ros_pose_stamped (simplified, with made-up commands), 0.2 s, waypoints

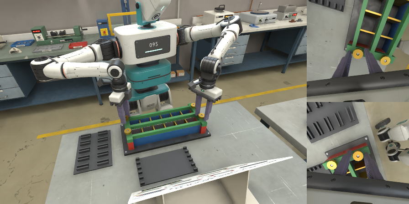R 341 -249 922, 0 0 -100, -77 64 0, 41. L 492 90 923, 0 0 -100, -97 -24 0, 41. Base. Camera 976 -356 1464, -75 31 -59, 41 91 -4
right_pose: {position: {x: 0.3411, y: -0.2487, z: 0.9218}, orientation: {x: -0.424, y: 0.906, z: 0.000, w: 0.001}}
right_gripper: {position: 0.0413}
left_pose: {position: {x: 0.4921, y: 0.0901, z: 0.9226}, orientation: {x: -0.787, y: 0.616, z: 0.001, w: 0.002}}
left_gripper: {position: 0.0413}
base: {forward: 0.0000, left: 0.0000, turn_left: 0.000}

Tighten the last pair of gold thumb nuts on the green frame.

right_pose: {position: {x: 0.3413, y: -0.2486, z: 0.9218}, orientation: {x: -0.424, y: 0.906, z: 0.000, w: 0.001}}
right_gripper: {position: 0.0013}
left_pose: {position: {x: 0.4920, y: 0.0901, z: 0.9228}, orientation: {x: -0.787, y: 0.617, z: 0.001, w: 0.002}}
left_gripper: {position: 0.0013}
